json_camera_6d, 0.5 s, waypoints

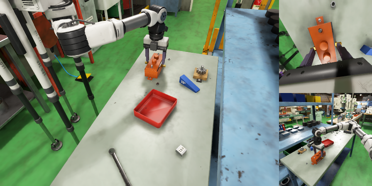R 81 -167 865, 3 73 69, 94 22 -27, 72. Base. Camera 536, -4 -72 -69
{"arm": {"position": [0.081, -0.167, 0.865], "rotation": [0.347, -0.652, 0.674, 0.937, 0.218, -0.272], "gripper": 0.072}, "base": [0.000, 0.000, 0.000]}

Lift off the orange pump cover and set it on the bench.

{"arm": {"position": [0.080, -0.170, 0.863], "rotation": [0.346, -0.652, 0.674, 0.938, 0.220, -0.269], "gripper": 0.048}, "base": [-0.001, 0.000, 0.000]}
